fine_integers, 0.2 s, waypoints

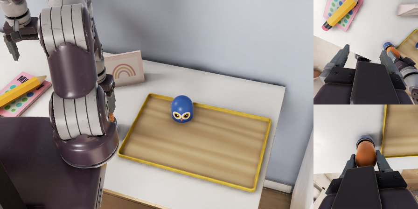R 407 -141 124, -1 1 -100, -21 -98 -1, 59. L 489 61 276, 0 0 -100, 0 -100 0, 94. Base. Camera -473 -416 1053, 69 8 -72, 4 -100 -7
40742,-14089,12441,-31160,3271,232,5890,48907,6146,27610,-31395,-2,32,9400,0,0,0

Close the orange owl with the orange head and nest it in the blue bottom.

40707,-13947,11074,-31158,3269,219,4896,48931,6147,27592,-31385,-3,41,9400,0,-2,0
